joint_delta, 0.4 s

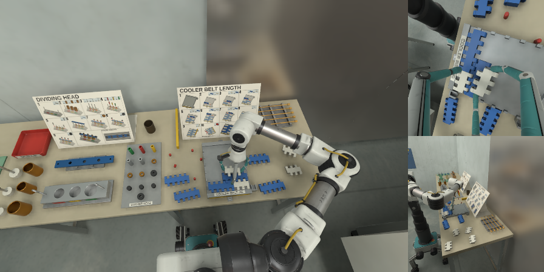R joints 81 56 -82 114 -83 97 -109, 366 -180 73, -23 4 -97, 95 -21 -23, 83, tips 0 -47 199, 42 23 199, -42 24 200. Torso joints 367. Base. Head -6 60. Camera 67 -17 995, 49 -5 -87, -10 -99 -1

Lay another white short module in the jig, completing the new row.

R510367482443491483566486t500500500i487498499m514498499 B500500500
